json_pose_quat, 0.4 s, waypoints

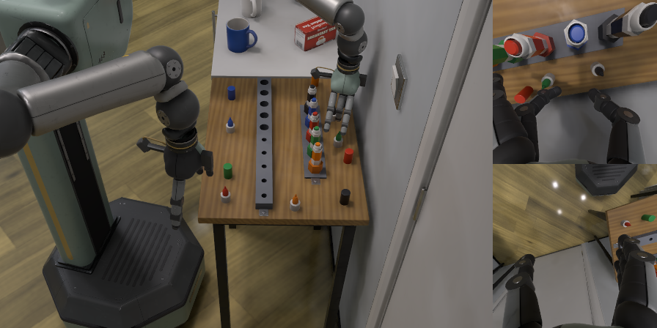R 418 -301 261, 0 0 -100, 0 100 0, 126, tips 0 -75 145, 23 74 147, 0 74 147, -23 74 147. L 674 248 81, -1 0 -100, 3 100 0, 42, tips 0 30 145, 23 -102 129, 0 -29 147, -23 -102 129. Base. Camera 735 -1008 1156, -18 66 -73, 97 25 -1
{"right": {"position": [0.418, -0.301, 0.261], "rotation": [0.001, 0.000, -1.000, 0.000], "gripper": 0.126, "thumb": [0.000, -0.075, 0.145], "index": [0.023, 0.074, 0.147], "middle": [0.000, 0.074, 0.147], "ring": [-0.023, 0.074, 0.147]}, "left": {"position": [0.674, 0.248, 0.081], "rotation": [0.004, -0.017, -1.000, -0.001], "gripper": 0.042, "thumb": [0.000, 0.030, 0.145], "index": [0.023, -0.102, 0.129], "middle": [0.000, -0.029, 0.147], "ring": [-0.023, -0.102, 0.129]}, "base": [0.000, 0.000, 0.000]}

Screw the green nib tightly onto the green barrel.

{"left": {"position": [0.681, 0.205, 0.090], "rotation": [0.004, -0.003, -1.000, -0.001], "thumb": [0.000, 0.031, 0.145], "middle": [0.000, -0.029, 0.146]}}
